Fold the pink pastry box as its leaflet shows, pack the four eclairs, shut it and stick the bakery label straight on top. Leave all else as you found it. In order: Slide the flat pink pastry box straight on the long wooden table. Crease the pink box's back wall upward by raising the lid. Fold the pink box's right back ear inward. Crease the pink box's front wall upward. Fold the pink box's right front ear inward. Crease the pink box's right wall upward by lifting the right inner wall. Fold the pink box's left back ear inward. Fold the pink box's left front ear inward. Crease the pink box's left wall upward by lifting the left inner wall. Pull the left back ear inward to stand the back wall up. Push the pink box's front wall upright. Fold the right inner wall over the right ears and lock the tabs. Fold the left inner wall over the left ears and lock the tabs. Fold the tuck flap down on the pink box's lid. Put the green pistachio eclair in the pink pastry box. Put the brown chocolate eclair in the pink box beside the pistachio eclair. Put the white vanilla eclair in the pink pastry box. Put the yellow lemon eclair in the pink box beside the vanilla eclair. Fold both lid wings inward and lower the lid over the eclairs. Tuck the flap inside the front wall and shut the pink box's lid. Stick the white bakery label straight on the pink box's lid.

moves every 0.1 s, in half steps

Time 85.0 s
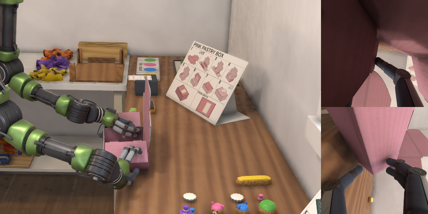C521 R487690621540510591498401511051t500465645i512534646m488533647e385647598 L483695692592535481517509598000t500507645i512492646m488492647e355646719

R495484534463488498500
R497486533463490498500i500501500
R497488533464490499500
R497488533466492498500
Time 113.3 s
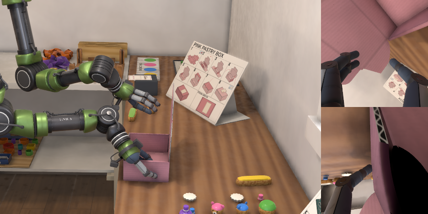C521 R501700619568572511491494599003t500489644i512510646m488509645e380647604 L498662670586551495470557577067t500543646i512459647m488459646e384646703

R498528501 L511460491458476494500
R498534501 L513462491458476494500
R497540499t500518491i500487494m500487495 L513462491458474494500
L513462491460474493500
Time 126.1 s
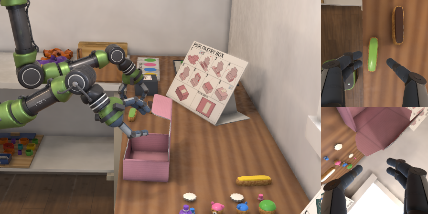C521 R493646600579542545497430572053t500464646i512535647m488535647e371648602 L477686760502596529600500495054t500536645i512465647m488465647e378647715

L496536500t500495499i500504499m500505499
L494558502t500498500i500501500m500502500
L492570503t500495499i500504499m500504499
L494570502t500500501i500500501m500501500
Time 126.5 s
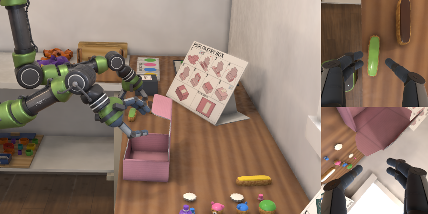C521 R493646600579542545497430572053t500464646i512535647m488535647e371648602 L476695760501596529600500495046t500532645i512468646m488469646e377647715

L494564502t500496500i500503500m500503500
L496548500t500500501i500500501m500501500
Lt500501500i500501500m500499500
Lm500499500
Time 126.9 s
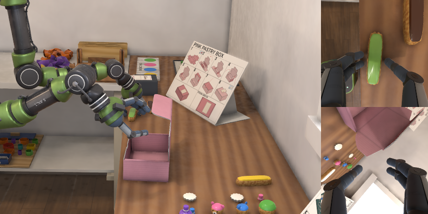C521 R493646600579542545497430572053t500464646i512535647m488535647e371648602 L476703760502596529600500495045t500531645i512469647m488470646e376647715

hold
Lt500495500i500505500m500504500
Lt500495500
Li500505500m500504500
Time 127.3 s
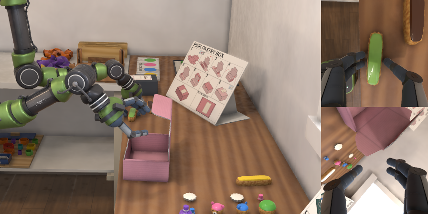C521 R493646600579542545497430572053t500464646i512535647m488535647e371648602 L476703760502596529600500495039t500528645i512472647m488472646e376647715

Lt500495500i500505500m500504500
Lt500495500i500505500m500504500
Li500505500m500504500
Lt500495500i500505500m500504500
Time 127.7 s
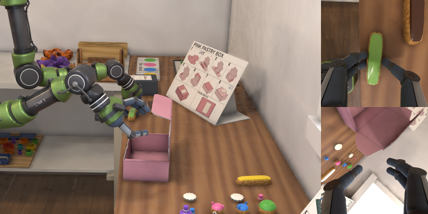C521 R493646600579542545497430572053t500464646i512535647m488535647e371648602 L476703760502596529600500495031t500524645i512477647m488476646e376647715

Lt500501500i500500499m500504500
Lt500499500i500501500m500501500
Lt500496499i500503499m500502500
Lt500493498i500505499m500502499
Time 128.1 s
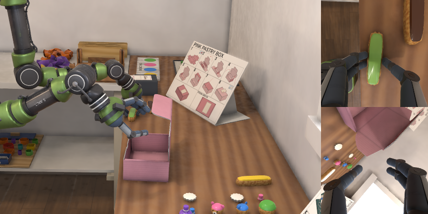C521 R493646600579542545497430572053t500464646i512535647m488535647e371648602 L476703760502596529600500495029t500524646i512477647m488477647e376647715

Lm500503499
Li500505499m500504499
hold
hold
L500486500
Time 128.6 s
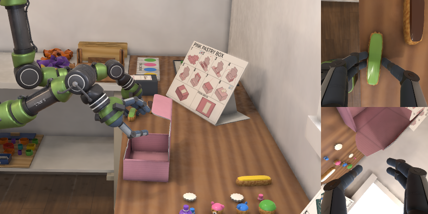C521 R493646600579542545497430572053t500464646i512535647m488535647e371648602 L476703760502596529600500495028t500523645i512478647m488477646e376647715

L499466498
L499426498500502500500
L498392489502506499500
L504386457504522500500
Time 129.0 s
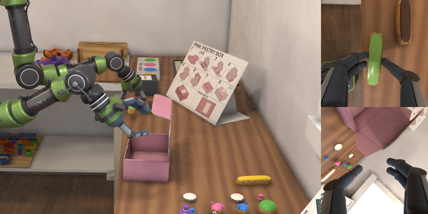C521 R493646600579542545497430572053t500464646i512535647m488535647e371648602 L476691759503595530600499494028t500523645i512478647m488477646e376647715

L507404417507538500500
L512438381509550499500
L514466358511554498500
L517486349509556496500
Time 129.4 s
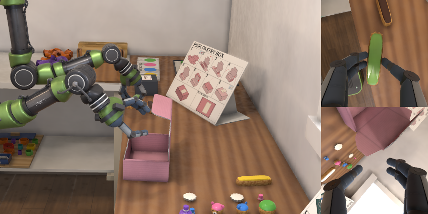C521 R493646600579542545497430572053t500464646i512535647m488535647e371648602 L478681741511594533595500468028t500523645i512478647m488477646e373647713

L517494344509558496500
L517496344508558495500
L517496344508558495500
L515498345507558493500
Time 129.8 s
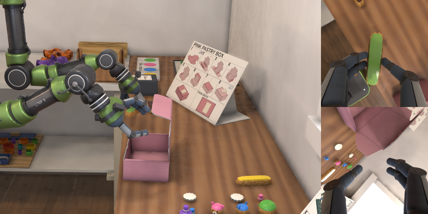C521 R493646600579542545497430572053t500464646i512535647m488535647e371648602 L482681717524591533580501440028t500523645i512478647m488477646e370648712

L517498344506558494500
L517498344505558492500
L517496344505556492500
L517498344504556491500
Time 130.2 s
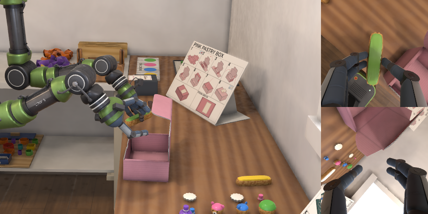C521 R493646600579542545497430572053t500464646i512535647m488535647e371648602 L485680692537589527557501418028t500523645i512478647m488477646e371648712

L517498344504558491500
L518496346502558489500
L518496346502558489500
L518496346501558490500
